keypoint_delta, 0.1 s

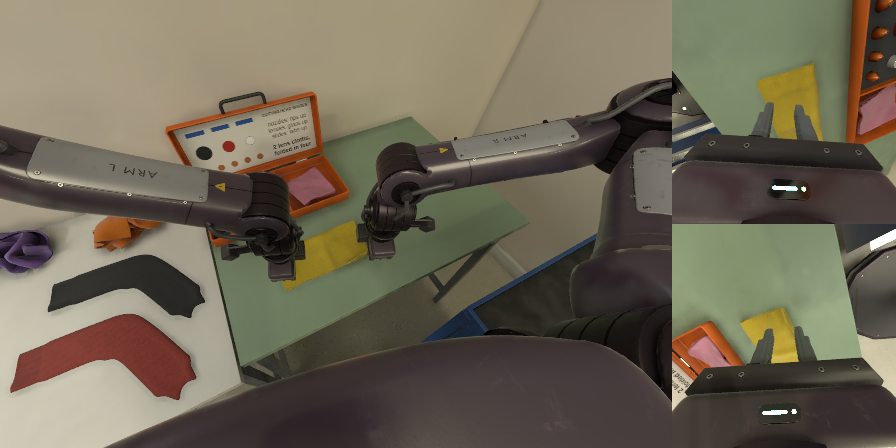R 85 541 325, -4 96 26, 9 27 -96, 30. L -112 541 275, -6 97 25, -9 -26 96, 30. Base. Head -16 54. Camera 640, 0 81 58, 100 0 0

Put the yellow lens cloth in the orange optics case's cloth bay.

R491490506514506490501501479 L493490519519506489507500479 B500500500 E500500
